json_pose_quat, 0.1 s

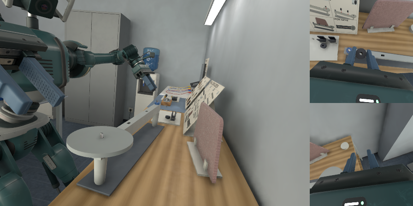R 443 -421 280, 80 -12 -59, -15 -99 0, 34. L 457 245 219, 66 -12 -74, -18 -98 0, 31. Base. Camera 615 -601 337, -16 96 -22, 98 19 11
{"right": {"position": [0.443, -0.421, 0.280], "rotation": [0.032, 0.888, -0.067, 0.454], "gripper": 0.034}, "left": {"position": [0.457, 0.245, 0.219], "rotation": [0.030, 0.930, -0.083, 0.358], "gripper": 0.031}, "base": [0.000, 0.000, 0.000]}

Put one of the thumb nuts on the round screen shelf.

{"left": {"position": [0.458, 0.189, 0.233], "rotation": [0.043, 0.926, -0.115, 0.356], "gripper": 0.025}}
